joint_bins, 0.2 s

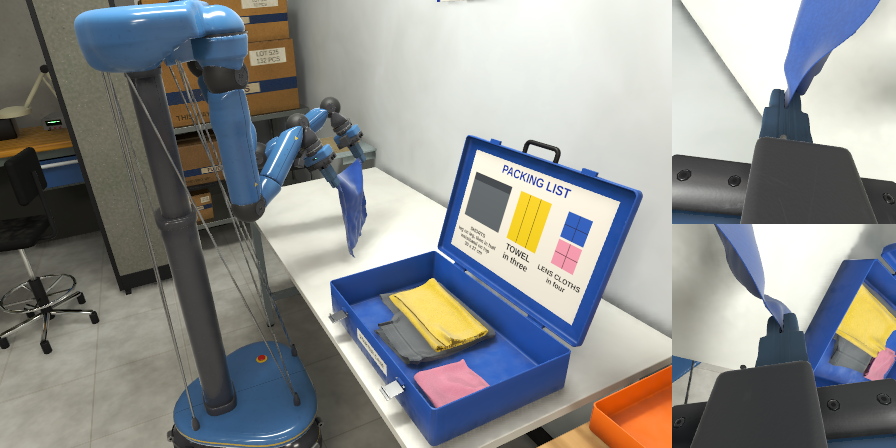R joints -36 -5 134 -28 -113 -23, 395 -104 308, 41 -23 -88, 61 -65 45, 2. L joints -13 15 109 7 -97 -119, 573 76 309, 41 -22 -88, -61 65 -45, 2. Torso joints 836. Base. Camera -101 -1467 850, 30 85 -43, 93 -37 -7

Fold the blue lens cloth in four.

117 126 129 125 124 137 0 133 122 136 130 126 124 9 128 128 128 128
